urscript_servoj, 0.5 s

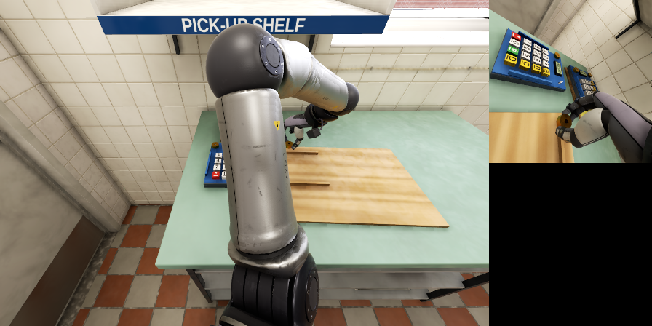R joints 153 23 -103 107 74 -73 -114, 135 -558 85, 0 0 -100, 92 -40 0, 18, tips 13 24 104, 20 55 105, 5 54 105, -8 36 47. Torso joints 583. Base. Head -67 45. Camera 82 -77 459, 28 -65 -70, -92 -39 0
servoj([2.6736, 0.4045, -1.8045, 1.8666, 1.2931, -1.2808, -1.9980])
rq_move(199)
set_thumb([0.013, 0.024, 0.104])
set_index([0.020, 0.055, 0.105])
set_middle([0.005, 0.054, 0.105])
set_ring([-0.008, 0.036, 0.047])
set_torso([0.583])
set_base([0.000, 0.000, 0.0000])
set_head([-1.1684, 0.7781])

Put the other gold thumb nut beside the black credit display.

servoj([2.6470, 0.5593, -1.4865, 1.4249, 1.0328, -1.5513, -2.2439])
rq_move(246)
set_thumb([0.014, 0.041, 0.099])
set_index([0.019, 0.046, 0.103])
set_middle([0.004, 0.046, 0.101])
